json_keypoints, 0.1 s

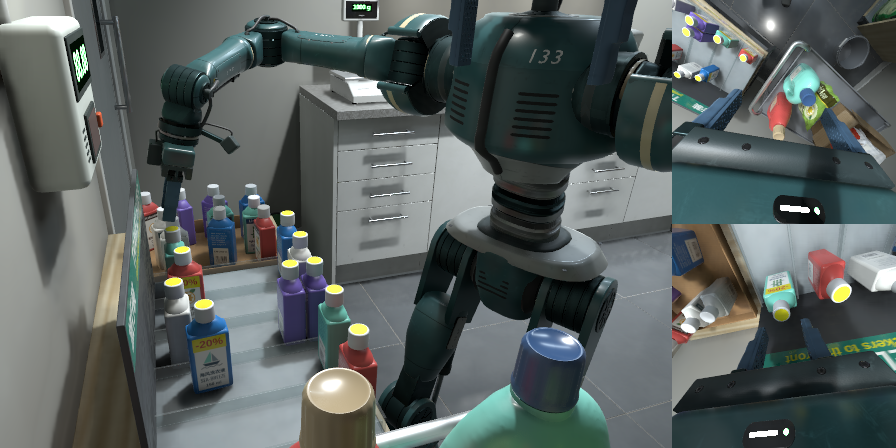R 501 -378 179, 22 -10 -97, 40 92 0, 47. L 438 199 479, 0 0 -100, 0 100 0, 110. Base. Camera 834 410 529, -61 -67 -42, -74 67 1
{"right": {"points": [473.8, -367.0, 295.1, 487.3, -409.2, 178.7, 513.8, -347.7, 178.7]}, "left": {"points": [437.4, 199.0, 599.5, 437.5, 264.0, 479.4, 437.6, 134.0, 479.5]}, "base": [0.0, 0.0, 0.000]}

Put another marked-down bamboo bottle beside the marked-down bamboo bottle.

{"right": {"points": [474.1, -366.6, 261.4, 488.8, -405.2, 145.0, 512.2, -351.1, 144.9]}, "left": {"points": [437.6, 198.9, 599.4, 437.7, 263.9, 479.3, 437.8, 133.9, 479.4]}}
